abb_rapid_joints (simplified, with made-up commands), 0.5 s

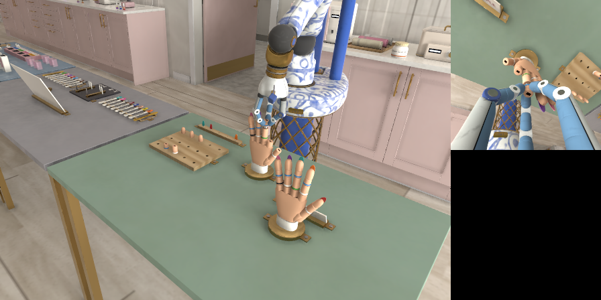R joints -29 39 -38 94 20 58 94, 542 -1 199, -5 -9 -99, -31 -95 10, 10, tips 0 -10 146, 14 8 146, -12 7 147. Torso joints 592. Base. Camera 1477 210 622, -82 -31 -49, -36 93 2
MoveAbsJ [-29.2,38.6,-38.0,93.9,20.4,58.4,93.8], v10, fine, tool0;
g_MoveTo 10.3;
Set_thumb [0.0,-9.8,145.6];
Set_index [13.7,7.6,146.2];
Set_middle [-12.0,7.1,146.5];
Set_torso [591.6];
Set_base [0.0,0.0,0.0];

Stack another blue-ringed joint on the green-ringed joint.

MoveAbsJ [-28.9,39.2,-37.6,94.2,20.8,57.4,93.5], v20, fine, tool0;
g_MoveTo 0.0;
Set_thumb [0.0,-2.0,141.8];
Set_index [-10.8,0.2,131.7];
Set_middle [13.0,1.1,131.6];
Set_base [0.2,0.0,0.0];
